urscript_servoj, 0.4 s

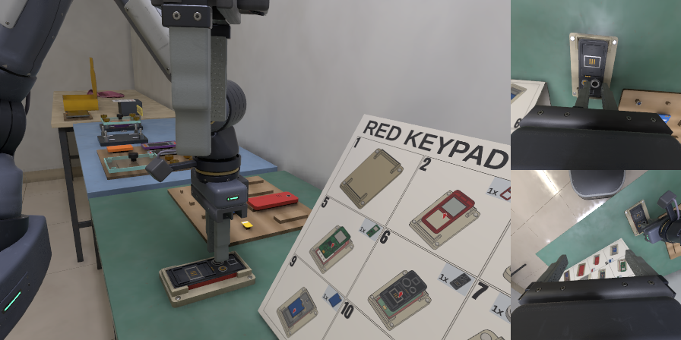R joints -43 28 -15 80 -11 83 31, 444 -43 287, 0 0 -100, 0 100 0, 110. L joints -20 36 -17 111 -16 38 46, 429 172 45, 0 0 -100, -47 89 0, 21. Torso joints 463. Base. Camera 481 -317 336, 1 95 -31, 100 0 3
servoj([-0.7427, 0.4869, -0.2586, 1.3998, -0.1872, 1.4436, 0.5429]) # right
rq_move(0) # right
servoj([-0.3459, 0.6197, -0.3034, 1.9354, -0.2852, 0.6568, 0.8077]) # left
rq_move(207) # left
set_torso([0.463])
set_base([0.000, 0.000, 0.0000])

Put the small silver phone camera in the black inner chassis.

servoj([-0.2416, 0.5145, -0.3212, 1.9462, -0.2981, 0.7065, 0.6729]) # left
set_base([0.000, 0.000, -0.0006])
